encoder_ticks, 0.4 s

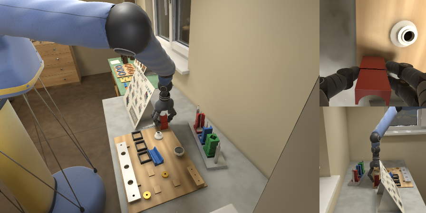R joints 86 36 -121 93 -50 -1 -33, 757 -201 805, 0 15 -99, -100 1 0, 43, tips 0 -33 176, 15 32 178, -15 32 178. Torso joints 849. Base. Camera 462 -1011 1471, 27 79 -54, 94 -34 -4
3021,2456,674,3102,1483,2042,1668,43,0,-33,176,15,32,178,-15,32,178,849,0,0,2048

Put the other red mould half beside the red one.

3038,2464,681,3116,1467,2048,1674,28,0,-20,173,15,23,175,-15,20,175,849,0,0,2048
